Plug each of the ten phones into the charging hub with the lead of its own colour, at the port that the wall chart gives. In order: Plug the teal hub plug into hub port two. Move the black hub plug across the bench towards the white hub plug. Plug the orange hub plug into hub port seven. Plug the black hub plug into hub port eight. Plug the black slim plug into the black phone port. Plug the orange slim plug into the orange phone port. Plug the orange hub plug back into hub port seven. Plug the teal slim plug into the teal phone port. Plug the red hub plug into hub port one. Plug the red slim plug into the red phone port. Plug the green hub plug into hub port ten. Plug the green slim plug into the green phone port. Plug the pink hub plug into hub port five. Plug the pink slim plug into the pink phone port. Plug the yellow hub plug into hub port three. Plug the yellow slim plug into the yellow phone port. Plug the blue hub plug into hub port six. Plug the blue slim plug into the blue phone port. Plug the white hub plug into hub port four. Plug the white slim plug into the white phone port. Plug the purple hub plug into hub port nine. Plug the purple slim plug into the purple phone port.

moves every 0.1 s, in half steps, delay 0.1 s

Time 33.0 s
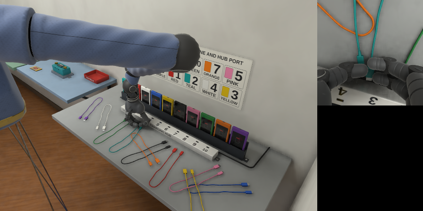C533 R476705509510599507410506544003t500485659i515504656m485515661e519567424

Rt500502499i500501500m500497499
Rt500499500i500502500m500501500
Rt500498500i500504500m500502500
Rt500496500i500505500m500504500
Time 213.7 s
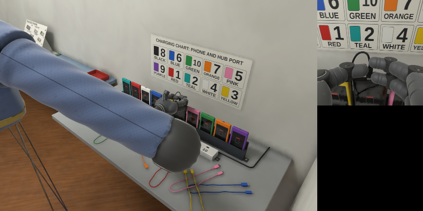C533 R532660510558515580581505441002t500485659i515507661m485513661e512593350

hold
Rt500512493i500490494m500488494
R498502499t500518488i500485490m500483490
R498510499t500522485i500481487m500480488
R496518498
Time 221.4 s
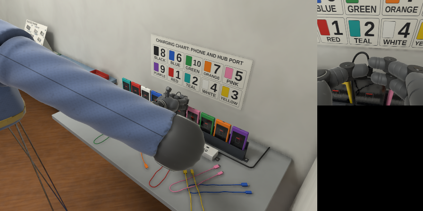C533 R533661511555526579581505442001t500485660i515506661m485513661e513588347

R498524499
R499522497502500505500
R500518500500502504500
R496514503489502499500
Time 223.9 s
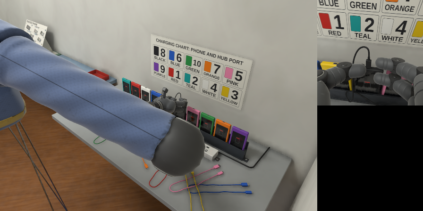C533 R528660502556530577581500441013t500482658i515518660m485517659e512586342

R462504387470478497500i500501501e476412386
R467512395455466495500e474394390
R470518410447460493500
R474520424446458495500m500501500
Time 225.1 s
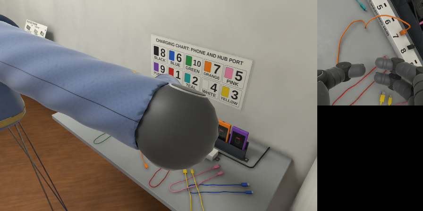C533 R505675450504594535594484530015t500480658i515518660m485518660e508554318

R446538436435484510500
R450538442446492507500
R455538453460500503500
R468532466475502500500
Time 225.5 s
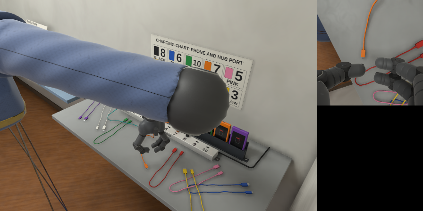C533 R495684436496600497591505542015t500480658i515518660m485518660e518557339

R480524482487502499500
R491512495
hold
hold
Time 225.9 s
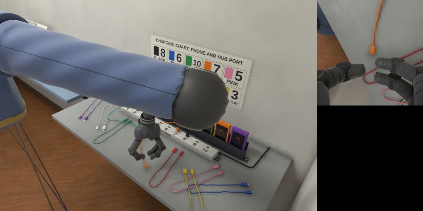C533 R491689432496599489591508540015t500480658i515518660m485518660e520560347

R497496501
hold
R495504504
R491514511e503504515
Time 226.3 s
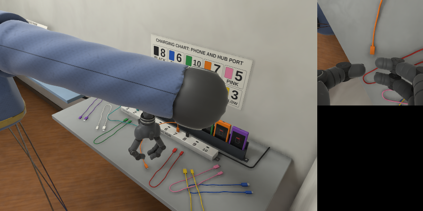C533 R491689432496599489591508540015t500480658i515518660m485518660e520560348

R489530519
R487544523
R488550521
R491544513501498498500
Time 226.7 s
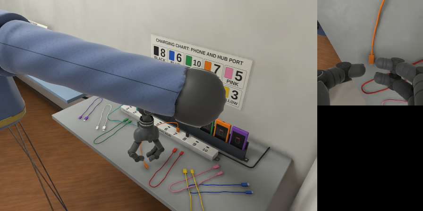C533 R490696436496599489591508540015t500480658i515518660m485518660e521563353

R494532506
R496520503501500498500
R497508501
hold
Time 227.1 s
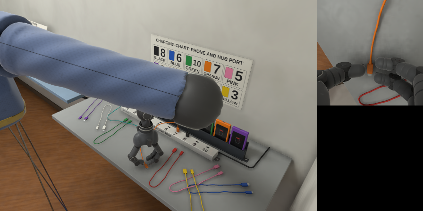C533 R489703438497599489591508541015t500480658i515518660m485518660e521568357

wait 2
R496500500
R496504500503500499500
R497506501
R497506501
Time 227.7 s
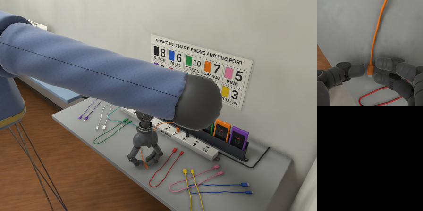C533 R489704438497599489591507541015t500480658i515518660m485518660e521568356

R497504501
R497506501
R497506501
R497506501
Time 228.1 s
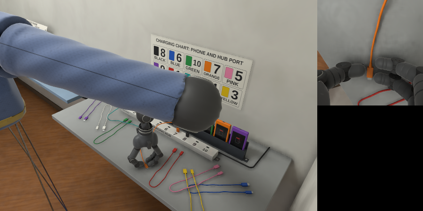C533 R489706438497599490591507541015t500480658i515518660m485518660e521569356

R496496500
hold
Ri500501501
hold
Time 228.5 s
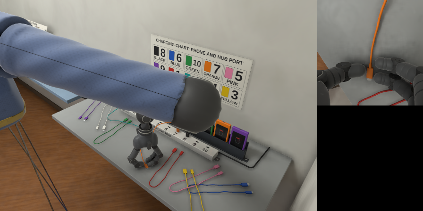C533 R489706438497599490591507541015t500480658i515518660m485518660e521570356

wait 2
Rt500505500i500495500m500495499
hold
Ri500495500m500495500
Rt500503500i500495500m500495500
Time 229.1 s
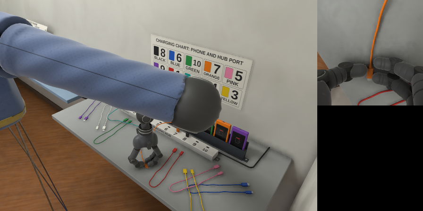C533 R489706438497599490591507541007t500484658i515514660m485514660e521570356

Rt500503500i500495500m500496500
Rt500498500i500495500m500501500
Rt500500499i500500499m500499500
Rt500503498i500498498m500496498
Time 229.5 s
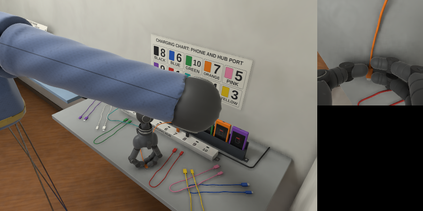C533 R489706438497599490591507541004t500485658i515509660m485513660e521569356

Rt500506498i500497498m500494498
Rt500504498i500498499m500496498
Rt500504498i500497499
Rt500505498m500495498
hold
Rt500506497i500496498m500494497
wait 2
Rt500507496i500495497m500493496
hold
Rt500508496i500494497m500492496
hold
Rt500509495i500493496m500491496
hold
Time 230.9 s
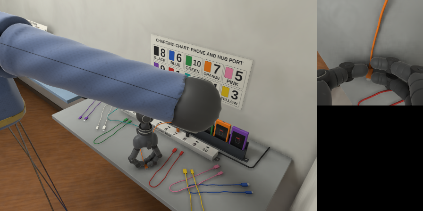C533 R489706438497599490591507541003t500485659i515510660m485513661e521570356

hold
R500484500t500510494i500492496m500490495
R507466504t500511494
R530442512503500499500m500490494
R557430520508502498500i500492495
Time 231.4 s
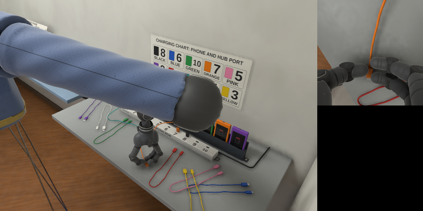C533 R490702438497599490591507541003t500485659i515509660m485513661e521568356

R586432527521512491500
R603440532536522485500e475462397
R608450532547528480500e461468371
R608454532555534478500e450476367
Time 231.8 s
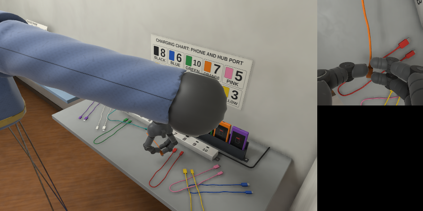C533 R509689445504600508595493531003t500485659i515509660m485513661e519560343

R603458529560538478500e443484375
R601458528562540479500
R595458527563538482500
R589458524563536485500
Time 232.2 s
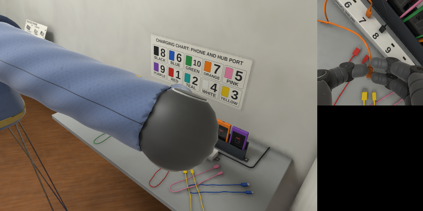C533 R532680453524587542597474498003t500485659i515509660m485513661e509556320

R588456523564536487500
R588454523564534487500
R587450525566534488500
R588448526569532490500
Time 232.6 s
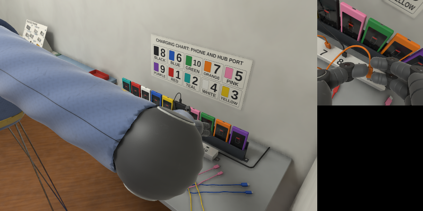C533 R551671458544561565590475463003t500485659i515509660m485513661e502558309

R589444529569530490500e512548532
R588440531567526491500e518556546
R576446533553520491500e519554552
R563460530539514492500e517548548
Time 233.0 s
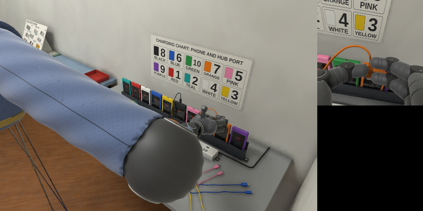C533 R571658465560527575579494439003t500485659i515509660m485513661e504565313

R543478526522508494500e514536540
R524496518e510524528
R509500509
hold
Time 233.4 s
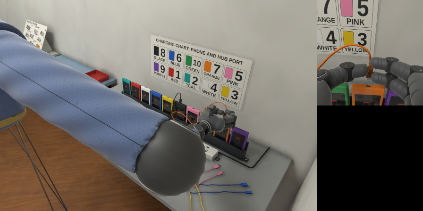C533 R580655469564515575576500435003t500485659i515509660m485513661e507572320

hold
hold
R497498501
hold
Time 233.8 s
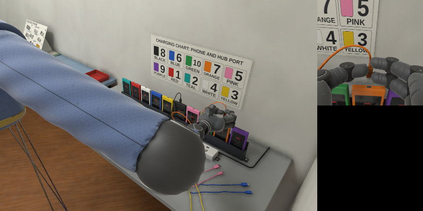C533 R580655470564515575576500435003t500485659i515509660m485513661e507572321

R498500499503498499500
R496506498505494498500
R495510497506492497500
R496508498505492496500
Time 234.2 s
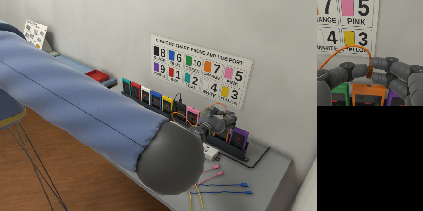C533 R580656469562513577578501437003t500485659i515509660m485513661e507573322

R497508496504494497500
R496508498504494497500
R496508500
R497508501
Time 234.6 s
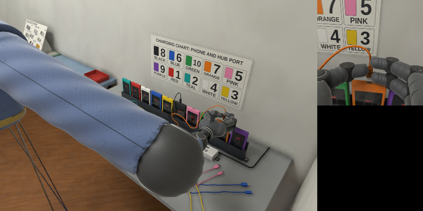C533 R580659469559509580581501441003t500485659i515509660m485513661e507575323

R497506501
R496504503
R498500504
R498500504
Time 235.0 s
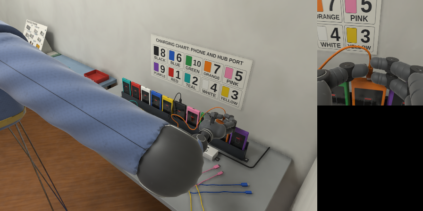C533 R580661469559509580581501441003t500485659i515509660m485513661e507577324

R501500503
R497496501
R496496498
hold
